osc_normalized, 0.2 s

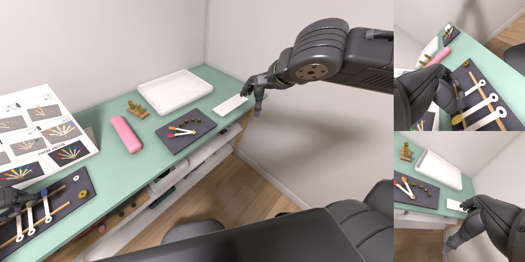R 420 -238 1074, 0 0 -100, 100 0 0, 81, tips 13 -10 103, 18 89 104, 3 90 105, -11 90 102, -24 88 86. L 288 469 887, 0 -1 -100, -58 81 -1, 6, tips 15 -26 90, 15 -53 92, 5 -36 62, -8 -34 55, -18 -32 50. Base. Camera 127 -13 1336, 63 -12 -77, -18 -98 0

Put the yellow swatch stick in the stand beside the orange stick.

[0.001, 0.002, 0.000, 0.000, 0.000, 0.000, -1.00, 0.000, 0.000, 0.000, 0.000, 0.000, 0.000, 0.000, 0.000, 0.000, 0.000, 0.000, 0.000, 0.000, 0.000, 0.000, -0.041, 0.071, -0.124, 0.000, 0.002, -0.023, 0.84, 0.000, 0.000, 0.000, 0.000, 0.000, 0.000, 0.000, 0.000, 0.000, 0.000, 0.000, 0.000, 0.000, 0.000, 0.000, 0.000, 0.000, 0.000]
